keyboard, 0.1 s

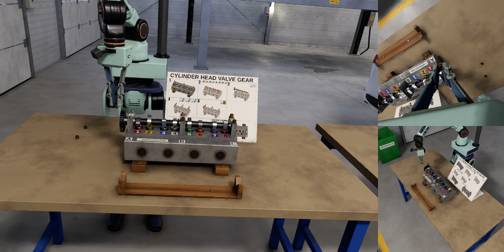R -223 338 969, 0 100 0, -98 0 20, 12. Base. Camera 1387, 3 39 92, 100 -7 0

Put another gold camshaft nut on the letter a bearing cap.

> d11 f4 w7 q8 x5
